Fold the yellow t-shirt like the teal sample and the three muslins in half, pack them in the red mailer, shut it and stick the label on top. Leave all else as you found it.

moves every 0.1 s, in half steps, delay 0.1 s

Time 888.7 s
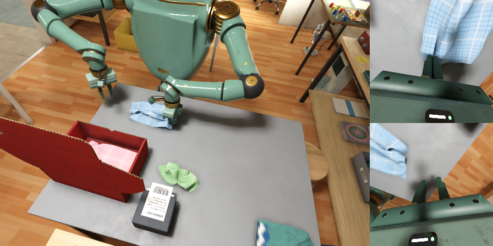C552 R426675419500600500417500444027e369606460 L499692398500600500523500597002e568622388

R534516490500466500500
R534516490500466500503
R533518491500468500500
R535516492500468500500
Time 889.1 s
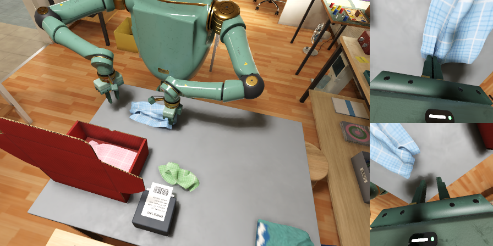C552 R433678417500600500434500425030e374609454 L499692398500600500523500597002e568622388

R534516490500468500500
R534516490500468500500
R536516491500468500500
R536516491498468499500
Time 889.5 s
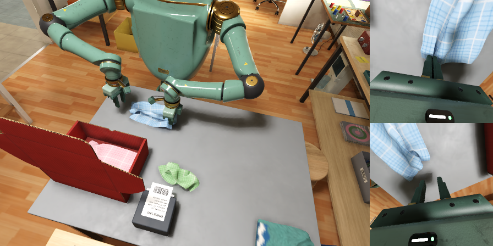C552 R440681414500600500454500411030e380612448 L499692398500600500523500597002e568622388

R533518491498466499500
R530516491500470500500
R519510495500482500500
R508504499
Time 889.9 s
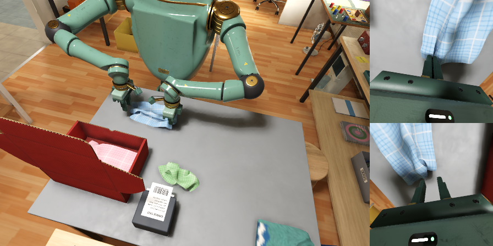C552 R447684412500600500476500403030e385615445 L499692398500600500523500597002e568622388

hold
hold
hold
R503514487
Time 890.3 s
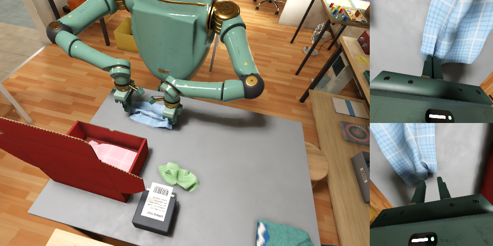C552 R448684412500600500477500403030e385615445 L499692398500600500523500597002e568622388

R506524474500500500503
R508528468
R508528471
R507526485
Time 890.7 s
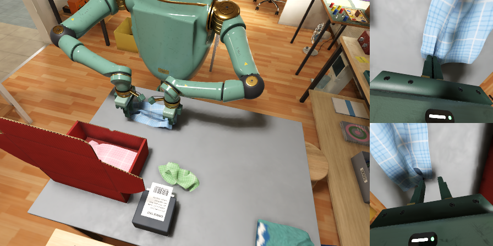C552 R449690406500600500477500403033e389619443 L499692398500600500523500597002e568622388

R504520498
R505520504
R505520507
R504516511
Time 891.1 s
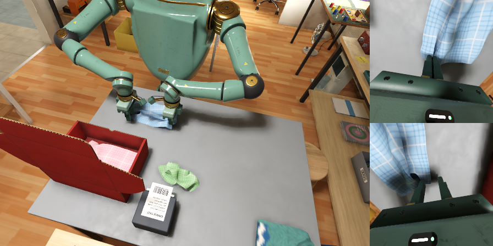C552 R450694406500600500477500403033e390622443 L499692398500600500523500597002e568622388

R503510515
R504508517
R505508519
R505510519
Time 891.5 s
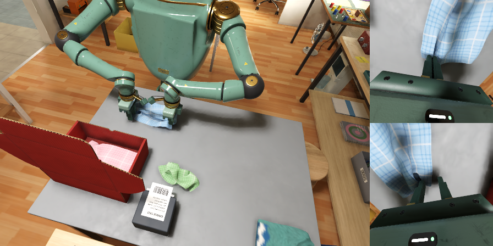C552 R451695410500600500477500403033e390623444 L499692398500600500523500597002e568622388

R504510517
R502512510
R501514506
R500514503
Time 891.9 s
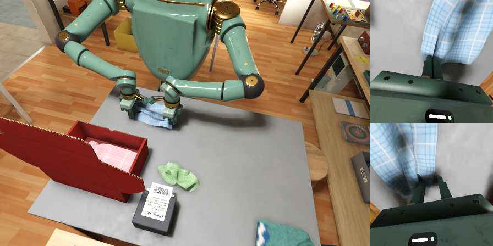C552 R452697412500600500477500403033e390624444 L499692398500600500523500597002e568622388

R502514501
hold
R499510502 L500502500
hold
hold
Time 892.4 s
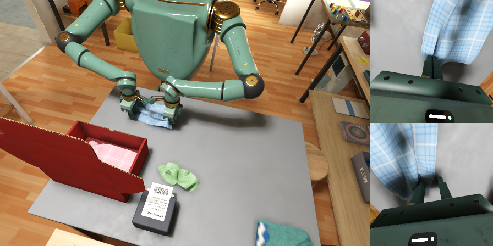C552 R452698412500600500477500403033e390625444 L499692398500600500523500597002e568622388

hold
R500510503499500502496
R502510504499500502492
R501510506
R499510504500500500495
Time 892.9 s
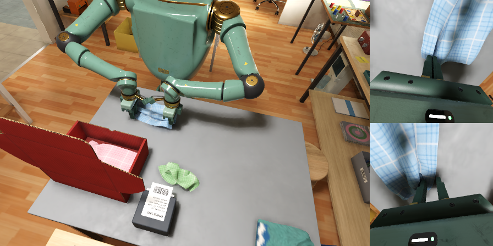C552 R452698413500600500477500403024e390625444 L499692398500600500523500597002e568622388

R501510506
R499508504499500502496
R501508506
R501508506499500502496
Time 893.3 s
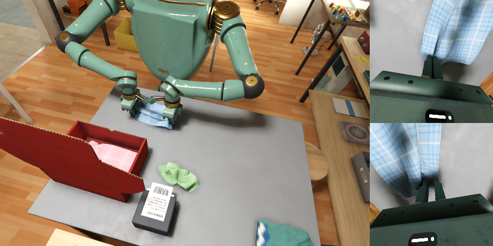C552 R452698414500600500477500403015e390625445 L499692398500600500523500597002e568622388

hold
R501508506500500500497
hold
R501508506500500500497
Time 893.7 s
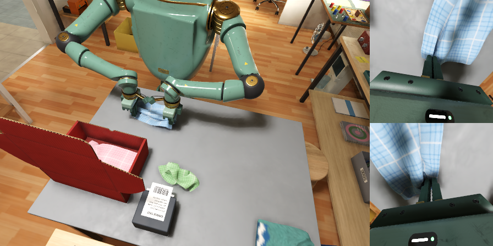C552 R453698414500600500477500403006e389625445 L499692398500600500523500597002e568622388

R501508508
hold
R499508507
R501508508
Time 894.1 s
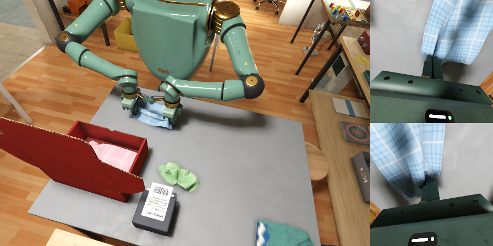C552 R453698415500600499477500403000e389625445 L499692398500600500523500597002e568622388

hold
hold
hold
R498508493
R496508486
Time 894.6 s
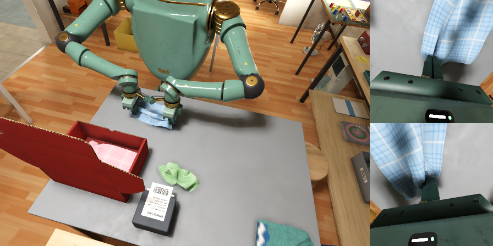C552 R453698416500600500477500403000e389625445 L499692398500600500523500597002e568622388

R494508482
R494508479
R494508479
R492508478
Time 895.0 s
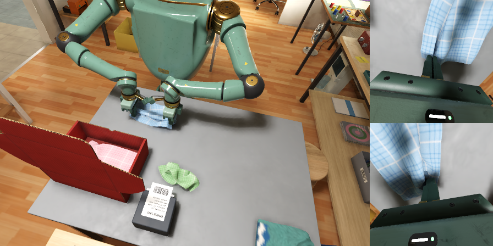C552 R452698412500600500477500403000e390625444 L499692398500600500523500597002e568622388

R492506478
R494506479
R495506481
R494506482
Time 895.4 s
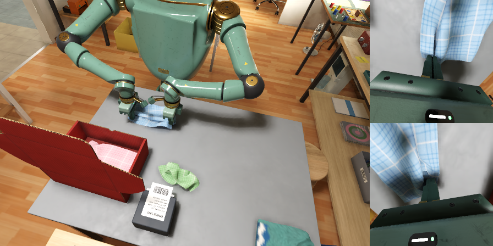C552 R451698407500600500477500403000e391624443 L499692398500600500523500597002e568622388

R495506488
hold
hold
hold
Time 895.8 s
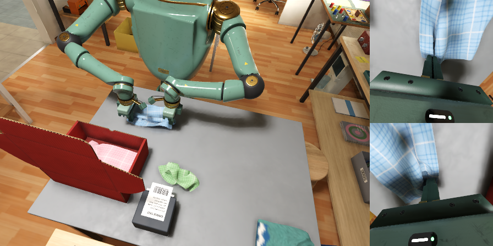C552 R450698405500600500477500403000e391624443 L499692398500600500523500597002e568622388

hold
R501500498500508500500
R503492497500516500500
R504486495499518502500
R503484497499518502507
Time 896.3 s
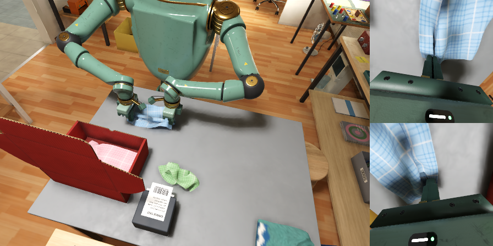C552 R450696405500600500468500405000e391623442 L499692398500600500523500597002e568622388

R503490497500526500500
R501498498501532498505
R501500498500534500500
R501500498500534500504
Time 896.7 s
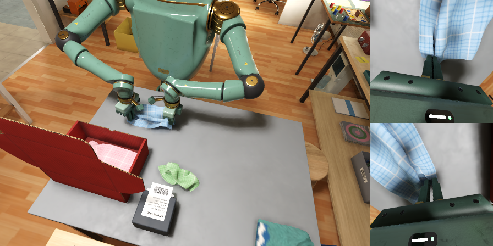C552 R451695404500600500448500415009e392621442 L499692398500600500523500597002e568622388

R501500498500534500500
R501500498500534500503
R503500500500534500500
R503500500500534500505
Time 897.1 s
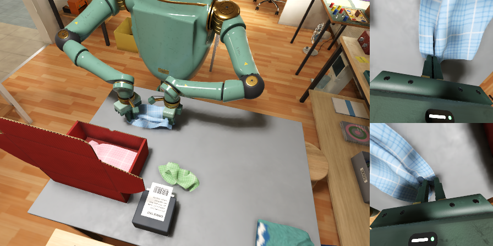C552 R451694404500600500428500431016e392621441 L499692398500600500523500597002e568622388

R503500500500534500500
R501500498498534499504
R501500498498534499500
R501500498500534500504
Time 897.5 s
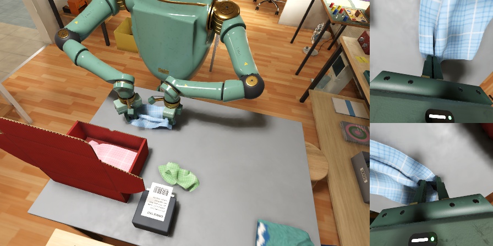C552 R451694403500600500412500452025e392620440 L499692398500600500523500597002e568622388

R504500498500534500500
R504500498500534500504
R501500498500534500500
R501500498500534500503
